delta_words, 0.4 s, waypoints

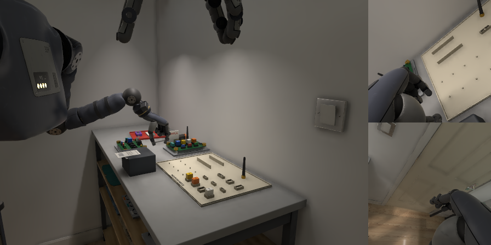R -9 -40 304, 0 100 0, 100 0 6, 96, tips 15 -12 123, 21 106 124, 4 106 125, -13 107 122, -28 104 102. L -104 306 1016, 0 100 1, -90 1 -44, 21, tips 15 -22 124, 15 -72 125, 7 -44 74, -10 -40 66, -21 -39 60. Base. Camera 414, 0 21 98, 100 0 0

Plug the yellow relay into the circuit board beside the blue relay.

R right 0 L right 97 down 21 near 130 ccw 1 close 1t500500500i500501500m500500500r500499499l500500500
